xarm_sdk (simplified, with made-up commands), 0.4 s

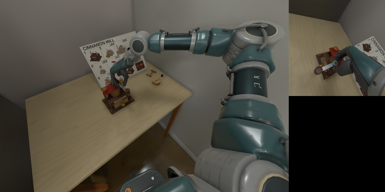R 527 -82 182, -6 2 -100, 56 83 -2, 13, tips 15 34 124, 24 64 125, 6 61 125, -10 42 56, -22 42 51. Base. Camera 124 -35 553, 59 -25 -77, -40 -92 0
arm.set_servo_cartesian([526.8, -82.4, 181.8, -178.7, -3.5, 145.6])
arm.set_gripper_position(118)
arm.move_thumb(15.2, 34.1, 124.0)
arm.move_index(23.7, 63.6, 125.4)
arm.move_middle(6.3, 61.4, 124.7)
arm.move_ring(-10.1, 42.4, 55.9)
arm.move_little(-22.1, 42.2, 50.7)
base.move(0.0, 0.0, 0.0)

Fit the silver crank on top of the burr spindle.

arm.set_servo_cartesian([572.3, -51.6, 235.3, -178.9, -5.7, 179.6])
arm.set_gripper_position(0)
arm.move_thumb(17.1, 50.8, 118.2)
arm.move_index(22.0, 53.6, 122.4)
arm.move_middle(6.1, 54.9, 122.2)
arm.move_ring(-10.6, 41.9, 56.6)
arm.move_little(-21.7, 42.2, 50.5)
base.move(-0.1, 0.1, 0.0)
